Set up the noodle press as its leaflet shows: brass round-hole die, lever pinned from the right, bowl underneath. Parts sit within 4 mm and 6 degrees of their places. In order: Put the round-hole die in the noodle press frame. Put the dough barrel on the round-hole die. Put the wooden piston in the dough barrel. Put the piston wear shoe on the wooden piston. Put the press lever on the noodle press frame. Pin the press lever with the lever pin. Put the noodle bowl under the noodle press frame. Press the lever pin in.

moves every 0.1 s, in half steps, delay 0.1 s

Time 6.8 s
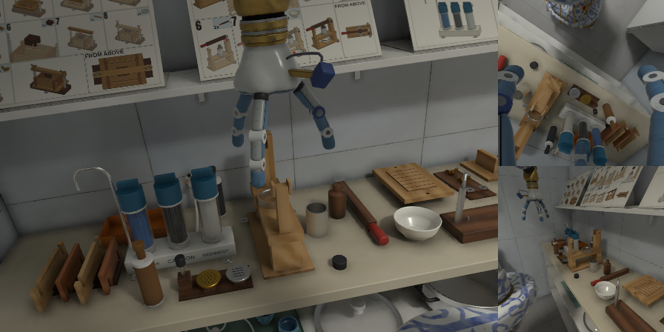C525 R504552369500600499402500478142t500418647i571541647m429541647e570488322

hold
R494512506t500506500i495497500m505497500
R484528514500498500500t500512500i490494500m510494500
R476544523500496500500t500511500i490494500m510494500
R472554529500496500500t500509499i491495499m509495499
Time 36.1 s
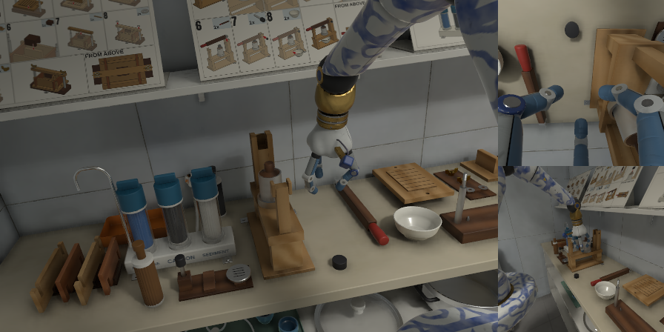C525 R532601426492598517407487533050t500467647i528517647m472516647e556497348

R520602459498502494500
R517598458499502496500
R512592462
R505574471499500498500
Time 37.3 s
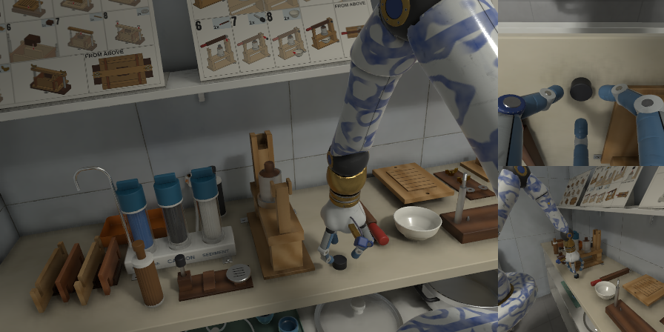C525 R537635413498599515407492535049t500468647i528516647m472516647e549505359

R499526503t500501500i499499500m501499500
R500526500497500499500t500504499i495497499m505497498
R500524500t500498501i503501502m496502502
R500522500500500500500t500498501i502501501m497502501
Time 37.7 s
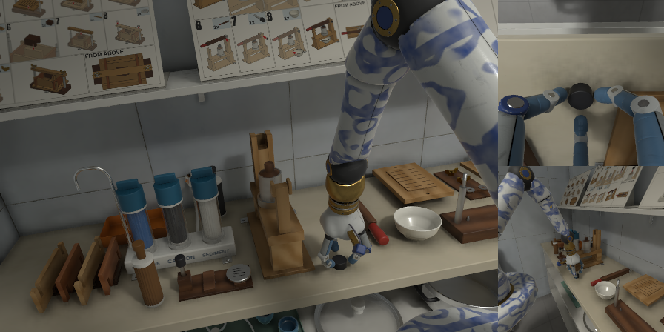C525 R536640413498599515407493536038t500472646i524514645m477513646e547509362

R500512500
hold
Rt500504501i497498501m504498500
hold
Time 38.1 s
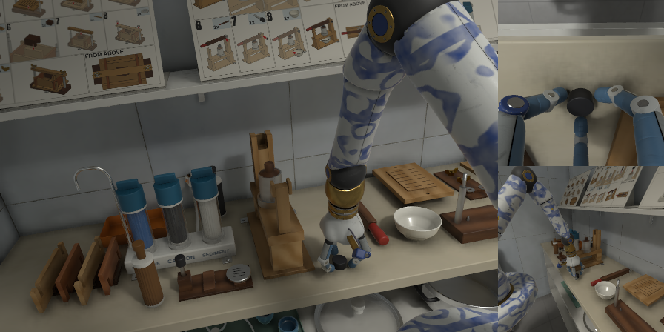C525 R536642413498599515407493536040t500472646i524514646m475514647e547510364

Rt500504500
Rt500502499
Rt500507497i493496497m507496497
Rt500511496i487493494m513492494
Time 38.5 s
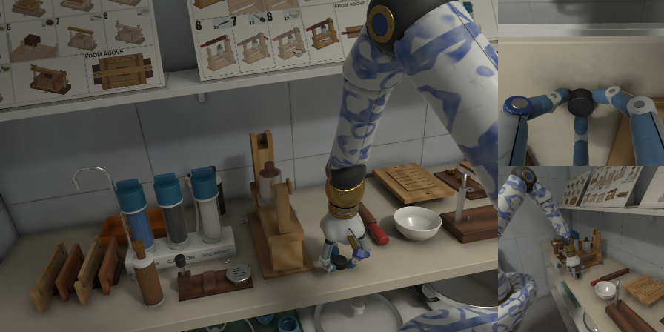C525 R536642413498599514407493536033t500475647i521512646m479512646e547510364

Rt500513495i484491492m516491492
Ri486492493m514492493
Ri487492494
hold
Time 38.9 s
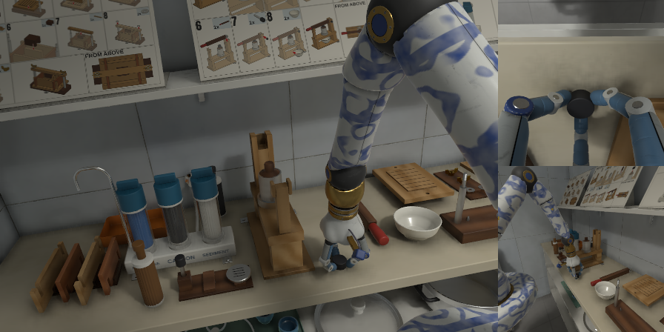C525 R536643413498599514407493536027t500478645i518511645m482511645e547510364

hold
R501482502
R499460504
R498436511t500509497i489493495m511493495
R495420523t500507498i492494497m508495497
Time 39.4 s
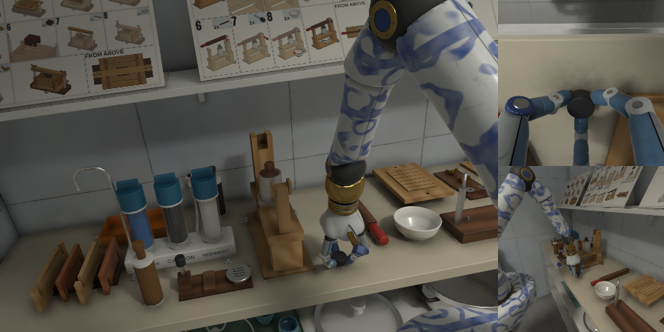C525 R536639414498599515407493536027t500478645i518511645m482511645e548508362

R494414538501502502500t500508497i491494496m509494496e512474466
R489414548t500510496i489493495m511494495
R483416556501502504500t500511495i487492493m512493494
R478418560i486492493m513492494
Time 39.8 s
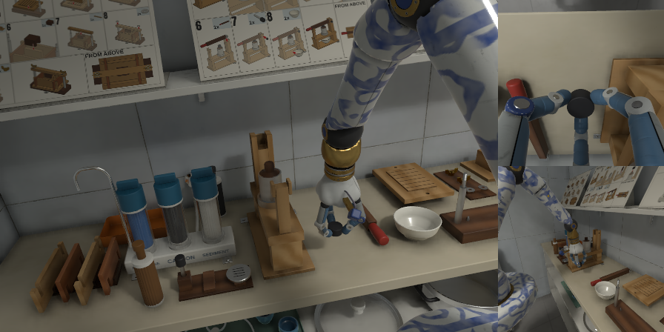C525 R535621421497599515407492536027t500478646i519511646m482511645e550502355

R473420556501500502500t500511495
R462420551503500501500
R453420543
R444422534504498501500
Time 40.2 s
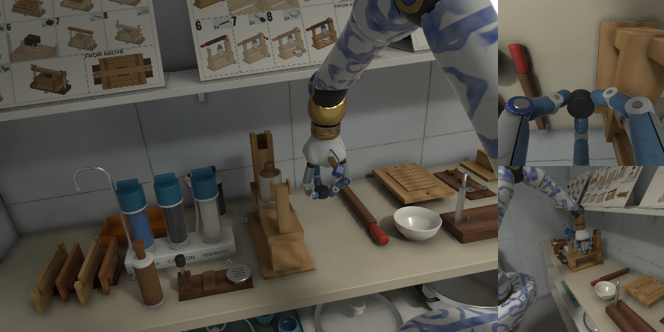C525 R530606432496599516408490537027t500478646i519511645m482511645e551502354

R433426527
R425432521506498498500
R419454523
R420478525504498499500
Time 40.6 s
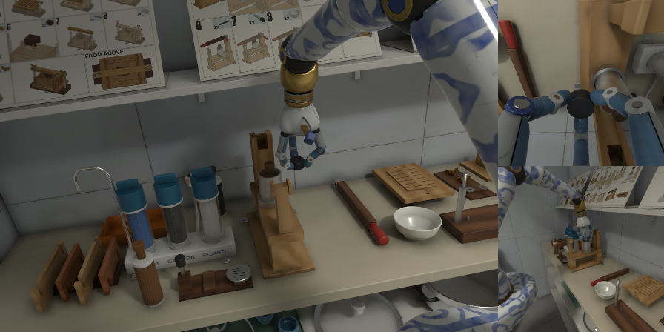C525 R518590439495598518407489536027t500478646i519511645m482511645e547504355

R435500526
R456510521502500499500
R479508512
Rt500509496i489492494m510493495
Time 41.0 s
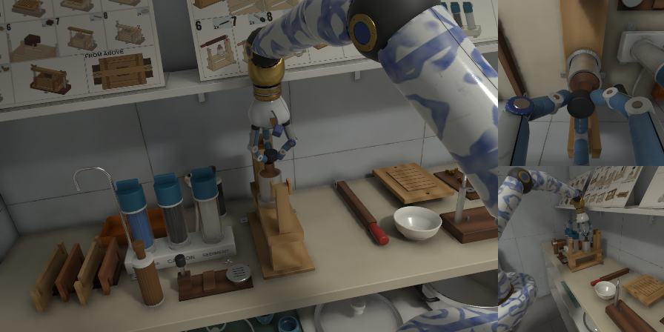C525 R503586444497598520407490535027t500478646i519511645m482511645e540511360

Rt500507497i492494496m507495497
hold
R500502500
R500506500
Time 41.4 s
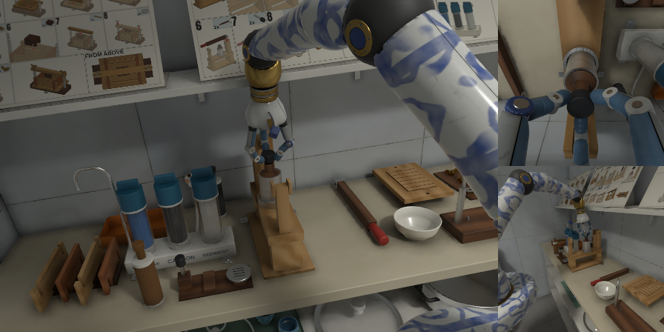C525 R501587445497598520407490535027t500478646i519510645m482511645e539511360

R502512499499500498500
R502514499
R500514500
R500514500e490504497
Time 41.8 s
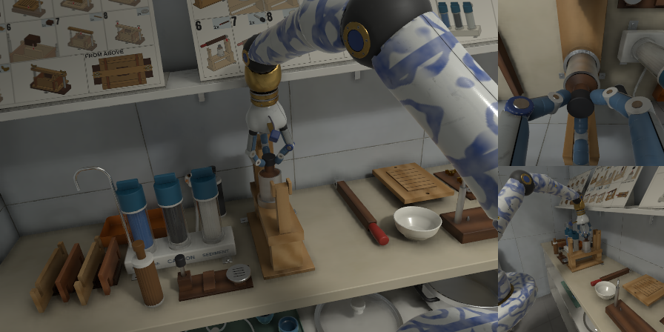C525 R501589445498598520407491535027t500478646i519510645m482511645e539512361

R500514500
R500512500
R502512499
R500508500
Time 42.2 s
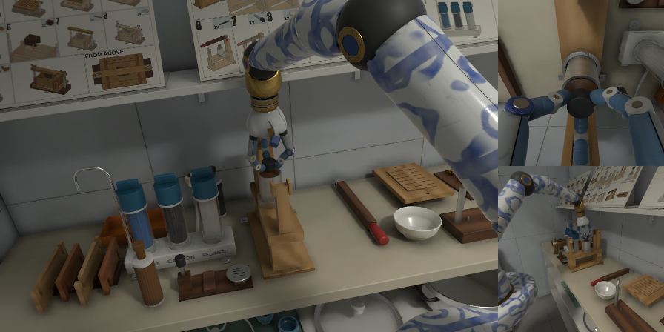C525 R501592445498598520407491535027t500478646i519510645m482511645e537513360

hold
Rt500509496i491493495m510494495
Rt500511496i489492495m512493495
Rt500508497i491494496m509494496
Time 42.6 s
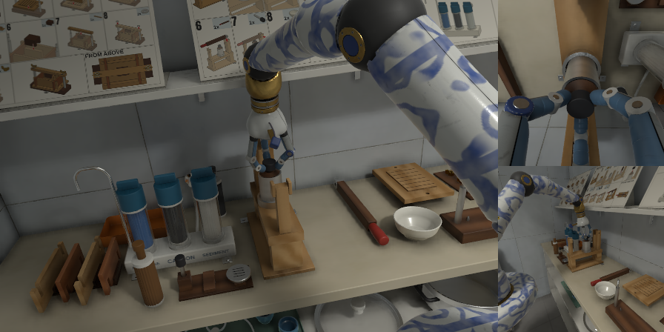C525 R501592445498598520407491535027t500478645i518510645m481511645e537513361

Rt500503499i497498499m503498499
Rt500499500i501500500m499500500
Rt500498500i501501500m499501500
Rt500498500i502501500m499501500
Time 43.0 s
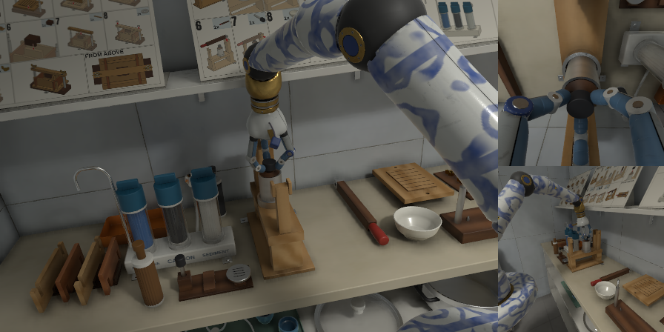C525 R501593445498598520407491535030t500477646i519511645m480511646e537513361

Rt500498500i502501500m498501500
Rt500496500i504502500m496503500
Rt500495501i505503501m495503501
hold
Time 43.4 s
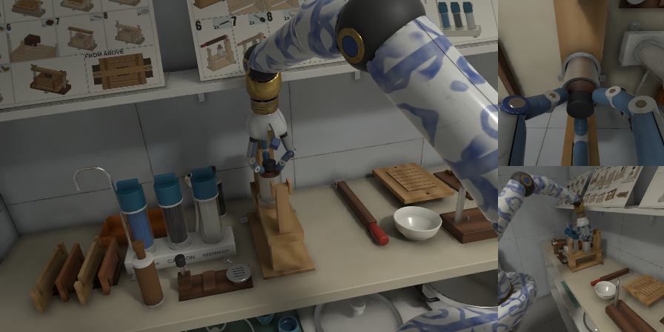C525 R501593445498598520407491535037t500473646i522513645m477513646e537513361

Ri503502501
Rt500499500
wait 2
R500480500
R504460499
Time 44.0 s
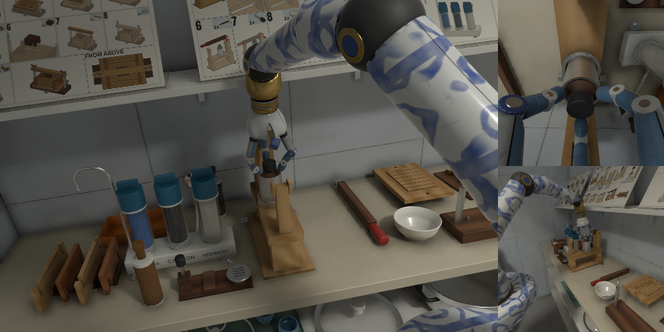C525 R501593445498598520407491535044t500470646i526515646m474515647e537513361

R511456490
R525466481501496497500t500497500i503501500m497502500
R550484468501490497500t500494500i505503500m494503500
R573502465503486497500i505503500
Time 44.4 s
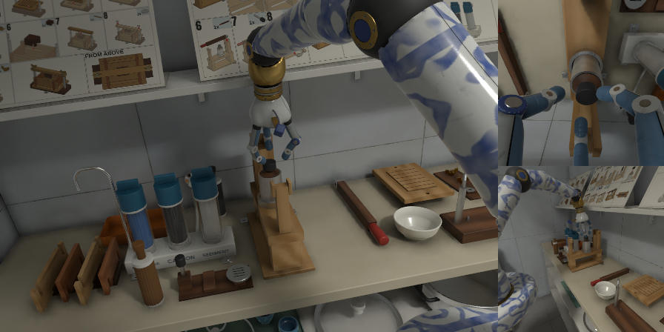C525 R505585442498598521406491533047t500468646i527515646m473516647e540509358

R587528481502482495500
R585550507504480494500
R577564529504482494500
R570570539505482496500
